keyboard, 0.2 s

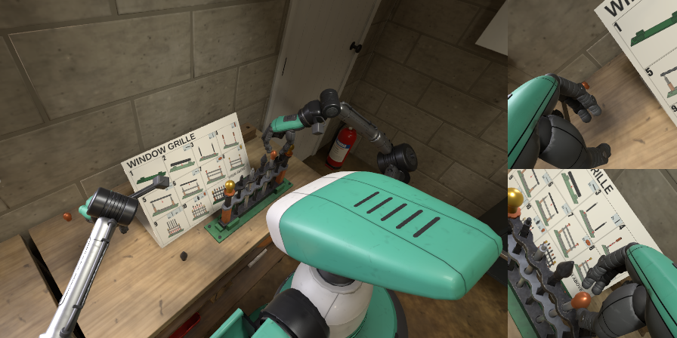R 153 558 640, -3 100 -3, -97 -2 24, 24, tips 15 27 124, 23 66 126, 6 66 125, -10 39 64, -22 38 59. L -244 601 359, 1 100 1, 71 1 -70, 35, tips 15 -22 124, 24 -72 125, 6 -72 125, -10 -40 66, -22 -39 59. Base. Camera 815, 11 71 69, 99 -15 0

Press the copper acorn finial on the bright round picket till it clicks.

R> r5
